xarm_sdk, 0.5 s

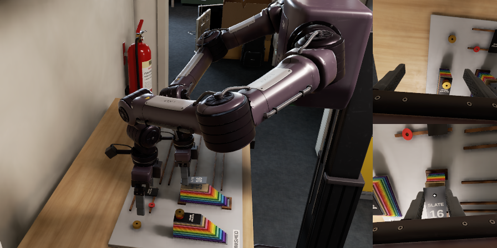R 381 57 847, -11 10 -99, 1 -100 -10, 39. L 466 267 934, 0 0 -100, 2 -100 0, 110. Base. Camera 263 1047 1632, 11 -86 -50, -99 -14 3
right.set_servo_cartesian([381.0, 57.4, 846.7, -174.4, 6.0, 1.3])
right.set_gripper_position(302)
left.set_servo_cartesian([466.4, 266.8, 934.2, 179.9, -0.2, 1.3])
left.set_gripper_position(850)
base.move(0.0, 0.0, 0.0)

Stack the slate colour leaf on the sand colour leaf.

right.set_servo_cartesian([381.4, 57.0, 834.5, -176.3, 3.8, 1.2])
right.set_gripper_position(256)
left.set_servo_cartesian([466.5, 266.6, 934.2, 179.9, -0.1, 1.3])
base.move(0.1, -0.1, 0.0)
